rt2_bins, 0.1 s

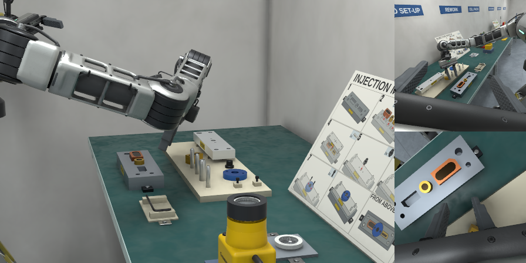R 454 -34 68, -28 24 -93, 64 77 1, 41. L 253 289 318, 34 -94 -7, -89 -29 -35, 110. Base. Camera -229 -1406 471, 48 85 -24, 87 -49 0

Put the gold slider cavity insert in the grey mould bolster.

0 137 124 127 122 115 159 161 128 128 128 128 128 128 0 128 128 128
